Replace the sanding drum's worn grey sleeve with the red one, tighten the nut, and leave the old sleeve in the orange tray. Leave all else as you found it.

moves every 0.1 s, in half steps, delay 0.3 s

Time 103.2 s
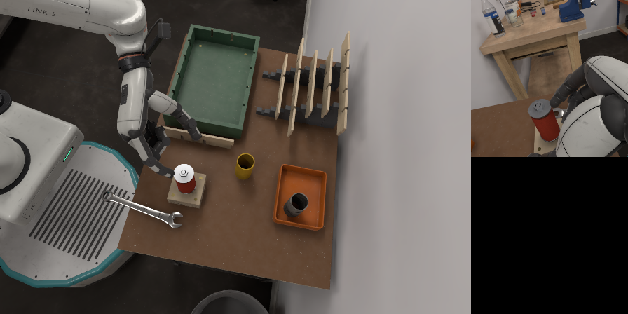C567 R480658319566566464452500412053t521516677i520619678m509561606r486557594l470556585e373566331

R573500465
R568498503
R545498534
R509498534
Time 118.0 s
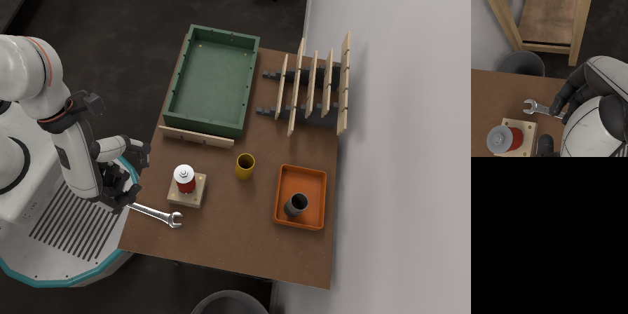C567 R460656301557578528474549416021t523534655i524592656m509562605r486557594l470555585e327569326

R455516478539480508500t501513495i502486494m500499495r500500496l501501496
R453522476541478509500t500499500i500500499m499500500r499500500l501500500
R452534474547476508500t500497502i499506502r500500502l500500501
R456552474550478506500m500500503
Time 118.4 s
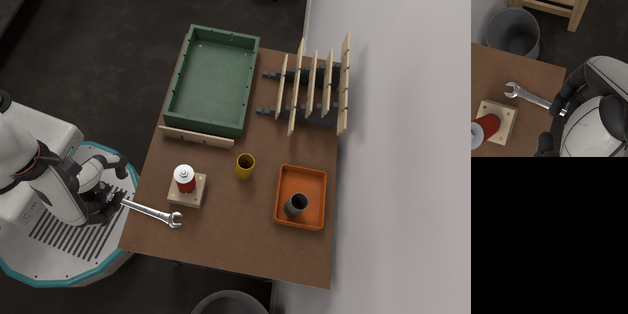C567 R451658298547570553480567429014t524541654i525590656m509562605r486557594l470555585e331568333

R475572482543484499500i499504502
R493588491535490494500m500500501
R503594494532496493500
R507594495528498492500
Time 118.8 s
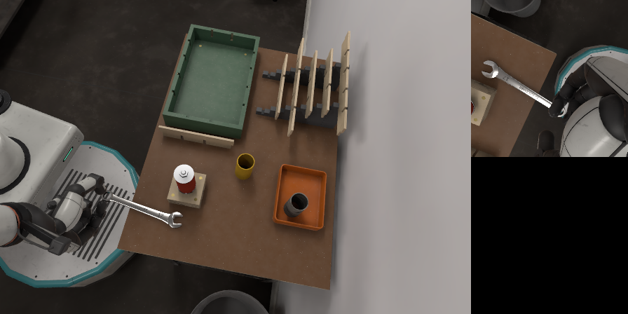C567 R440665294533548581485587454012t525542654i525590656m509562605r486557594l470556584e351564327

R507578497519500493500
R506554499511502496500
R502530502504502499500
hold
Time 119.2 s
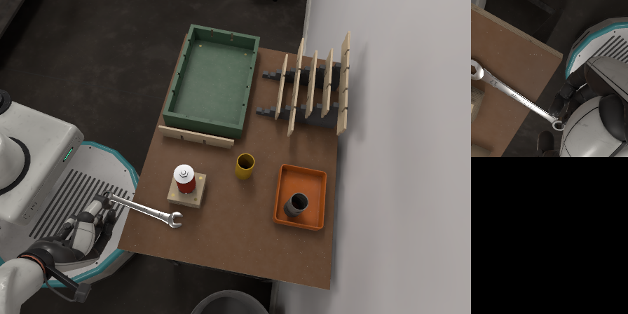C567 R440683293531523592493597478013t525542654i524592657m509562606r486557594l470556584e370567303

R498500502498500502500
hold
R500500502
R502502514500498500500
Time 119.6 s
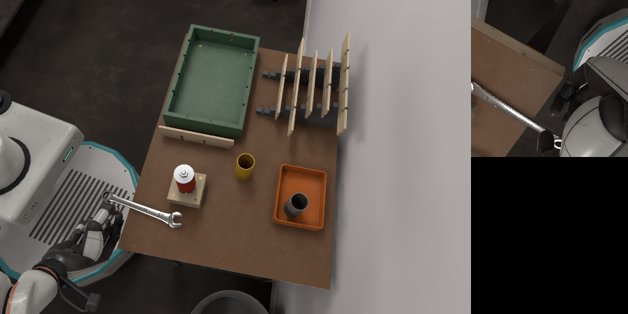C567 R441691293532516594495599485013t525542654i524592657m509562606r486557594l470556584e376570295

R507504532500496500500
R510504538
R511504534498498500500
R505502521
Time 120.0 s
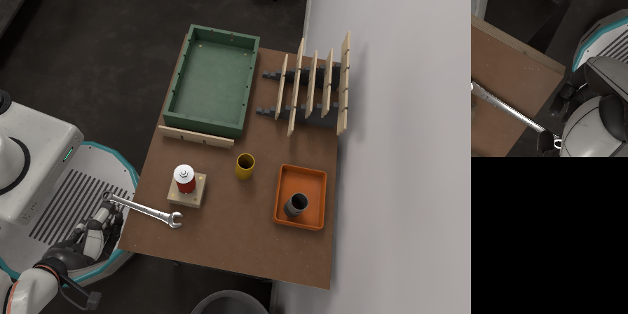C567 R441691294531516594495599484013t525542654i524592657m509562606r486557594l470556584e376570295

R501500508500500500500
hold
Rt500502500i500498500
Rt500505500i501495500
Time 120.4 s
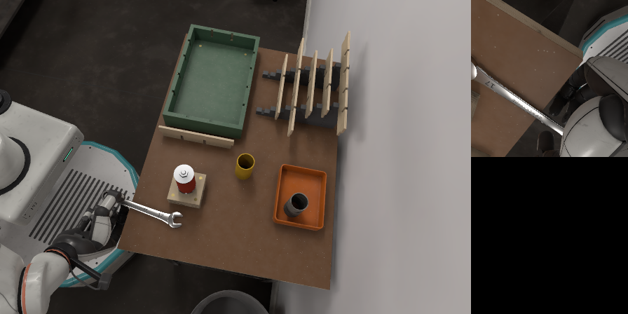C567 R443692301529517594495599484013t525542654i524592657m509562606r486557594l470556584e377570298

Ri501495500
Ri501495500
Rt500502501i500495500
Rt500502500i500495500
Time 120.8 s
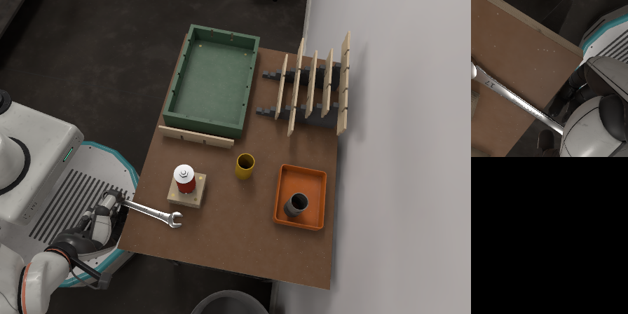C567 R443692301529517594495599484009t525545654i525589657m509562606r486557594l470556584e377570298

Rt500502500i500494500
Rt500504500i501494500
Ri501494500
Rt500504500i501494499
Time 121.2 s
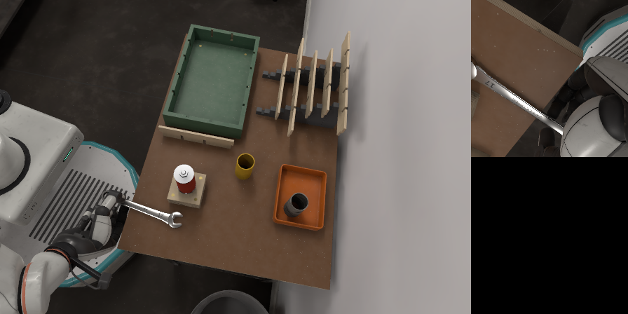C567 R443692301529517594495599484003t525548655i525584657m509562606r486557594l470556584e377570298

Rt500504500i500499499
Rt500504500
Rt500504500
Rt500505500
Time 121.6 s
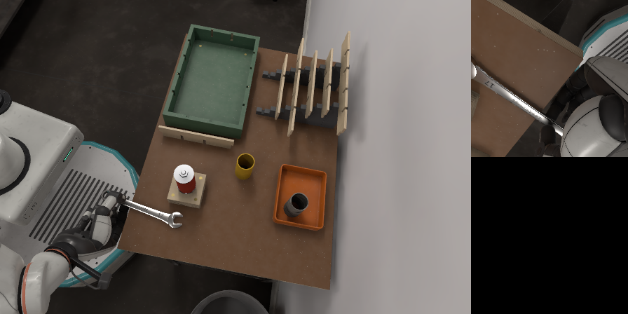C567 R443692301529517594495599484000t525552655i526578657m509562606r486557594l470556584e377570298

Rt500502498i500496498m500500499r500500499
Rt501510493i502487493m500500496r500500497l500500497
Rt503519488i504479487m500499495r500500496l501500496
Rt504523487i505478486m500500495r500500496l501501496
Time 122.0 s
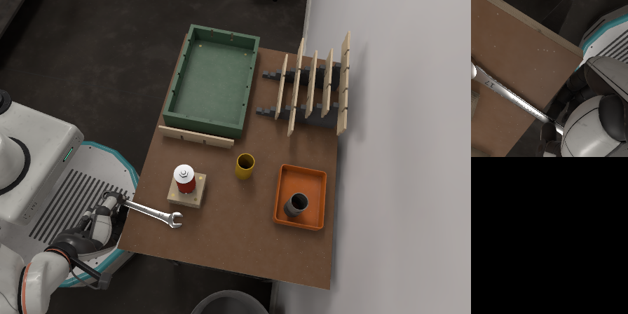C567 R443692301529517594495599484000t525556655i526580657m509562606r486557594l470556584e377570298

Rt503522488m500500495r500500496l501501496
Rm500500496r500500496
R500500502m500500496r500500496l501501497
Rm500500496r500501496l500501497
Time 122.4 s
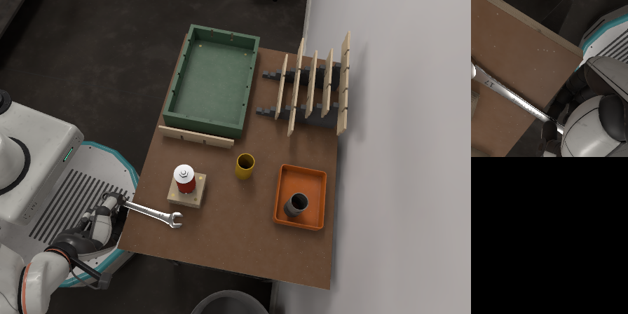C567 R443692301529517594495599484000t525557653i526577656m509562600r486557590l470556580e377570298

hold
R500498500m500500496r499501496l500501497
Ri505478486m500500496r499501496l500501497
R500492500
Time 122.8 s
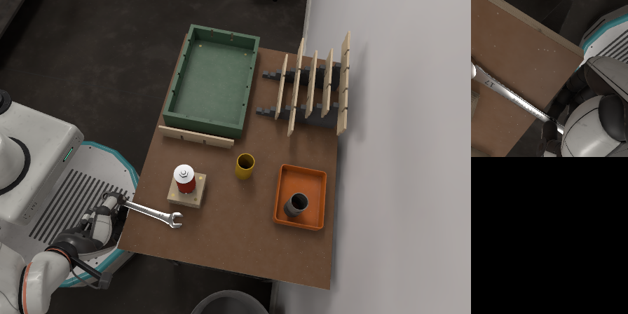C567 R443692301529517594495599484000t525557653i526577656m509562595r486558585l470558576e377570298

R500480500m500501497r500502498l500501498
R498464502
R498442502
R500424502500498500500m500501499r499502499
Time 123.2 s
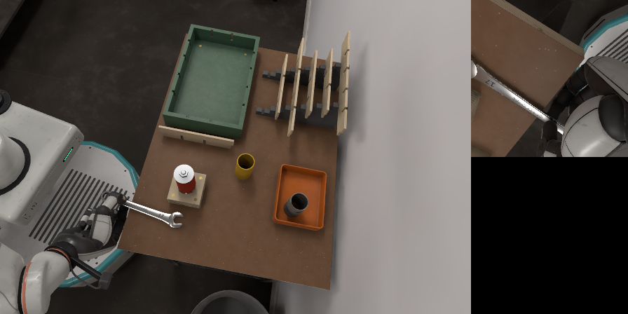C567 R443691301529517594495599484000t525557653i526577656m509562591r486558581l469559573e376570298

R500410500
R500402500502496498500
R500400502502496498500
R500402502502492500500
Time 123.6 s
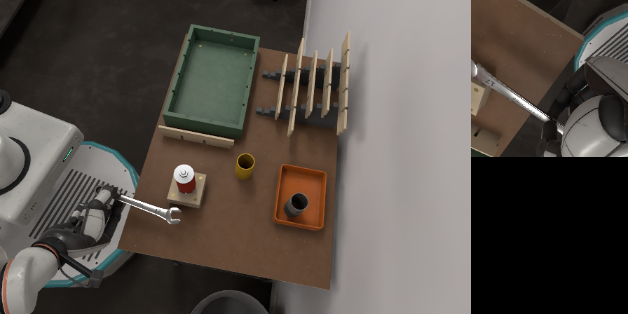C567 R443678301529518594494598483000t525557653i526577656m509564589r486561580l469559572e370567306

R499412506502486500500
R499432508504478501500
R498464512506470501500
R500494512506464503500
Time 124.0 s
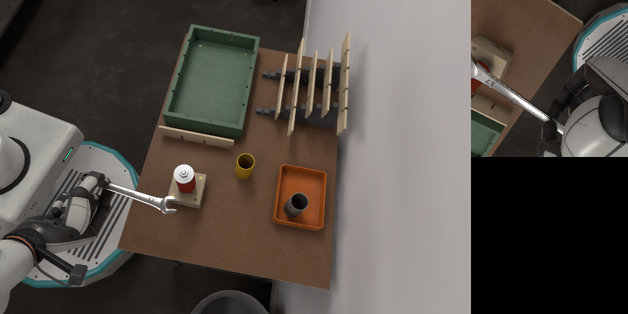C567 R442656302526519595494598482000t525557653i526577656m509564588r485561579l469560572e361564316

R500512514504466503500
R498522512502472500500
R497532508502484500500
R500536502
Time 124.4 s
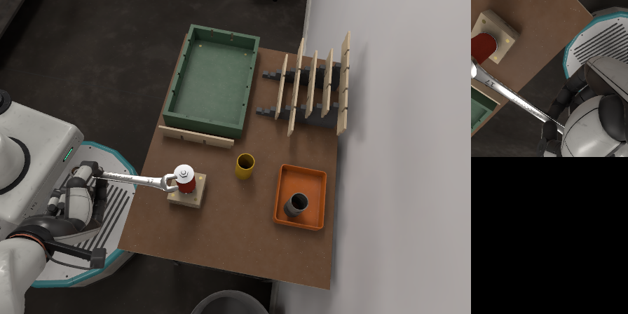C567 R441650304504518598495598482000t525557653i526577656m509564588r485561579l469560572e364565314

R498534500
R498522500
R498510502
hold
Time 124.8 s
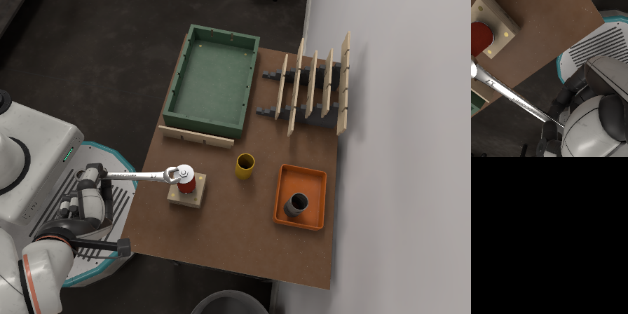C567 R440657306494517598496598483000t525557653i526577656m509564588r485561579l469560572e371566309

hold
hold
R500498500
hold
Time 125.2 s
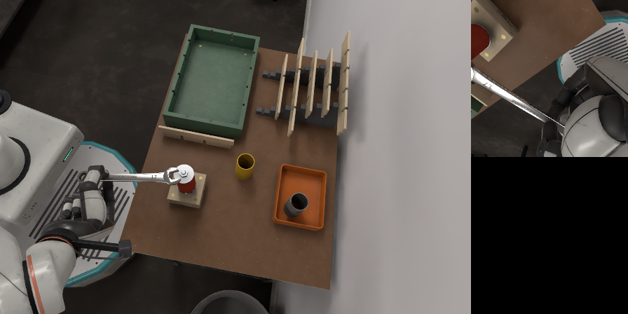C567 R440660306494517598496599483000t524557653i526577656m509564588r485561579l469560572e371566308

R504498501
R508500503
R510500504500498500500
R512498504
R512498504
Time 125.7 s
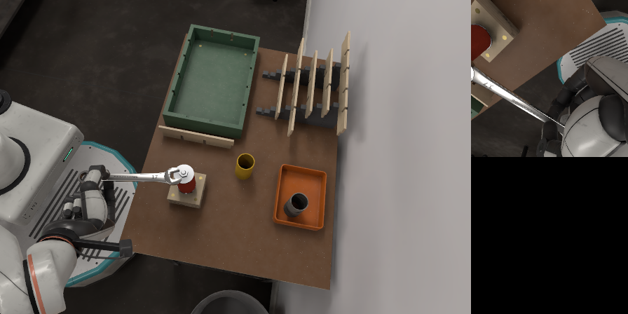C567 R441660306494517598496598483000t524557653i526577656m509564588r485561579l469560572e371566308

R510498504
R508498503
R508500503
hold
